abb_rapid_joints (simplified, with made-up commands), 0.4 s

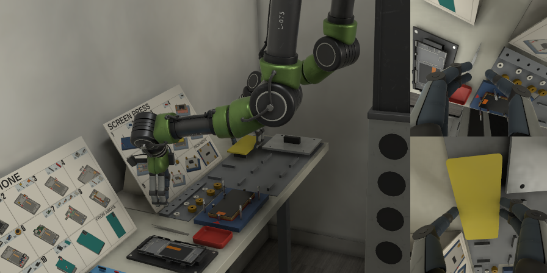R joints 21 0 71 24 -36 143, 480 -349 841, 0 0 -100, -100 -1 0, 71, tips 0 -44 146, 12 44 147, -12 44 147. L joints 8 -1 81 41 -77 91, 465 207 893, 0 0 -100, 31 -95 0, 23, tips 0 21 146, 12 -20 147, -12 -20 147. Torso joints 843. Base. Camera -354 1346 1599, 47 -80 -36, -87 -48 -8
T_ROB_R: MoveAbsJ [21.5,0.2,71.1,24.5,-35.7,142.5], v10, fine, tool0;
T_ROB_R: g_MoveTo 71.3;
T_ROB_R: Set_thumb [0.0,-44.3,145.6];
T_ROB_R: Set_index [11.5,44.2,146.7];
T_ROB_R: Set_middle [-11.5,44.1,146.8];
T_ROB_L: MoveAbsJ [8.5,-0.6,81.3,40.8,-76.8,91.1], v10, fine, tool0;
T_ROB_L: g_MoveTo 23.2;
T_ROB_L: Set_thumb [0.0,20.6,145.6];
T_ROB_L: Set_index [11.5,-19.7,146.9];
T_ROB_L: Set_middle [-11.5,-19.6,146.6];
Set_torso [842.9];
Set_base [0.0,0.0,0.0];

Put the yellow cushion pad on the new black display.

T_ROB_R: MoveAbsJ [17.9,-6.1,86.8,33.4,-54.5,122.3], v200, fine, tool0;
T_ROB_R: g_MoveTo 56.3;
T_ROB_R: Set_thumb [0.0,-39.3,145.5];
T_ROB_R: Set_index [11.5,39.4,146.7];
T_ROB_R: Set_middle [-11.5,39.3,146.8];
T_ROB_L: g_MoveTo 23.3;
T_ROB_L: Set_thumb [0.0,19.8,145.5];
T_ROB_L: Set_index [11.5,-19.5,146.8];
T_ROB_L: Set_middle [-11.5,-19.8,146.6];
Set_base [-0.2,0.0,0.0];
